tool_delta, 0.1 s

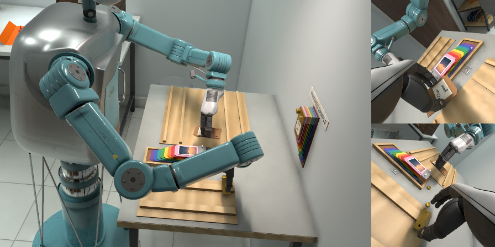R 181 759 844, 0 100 0, 4 0 100, 65, tips 15 7 125, 21 87 126, 4 86 125. L 126 728 1049, 6 100 0, 17 -1 98, 41, tips 15 -20 125, 21 -75 125, 4 -77 125. Base. Camera 808, 4 56 83, 100 -7 0

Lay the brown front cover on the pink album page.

R500500500t500500500i500500500m500500500 L513471497501502495485t500494499i500502500m500503499
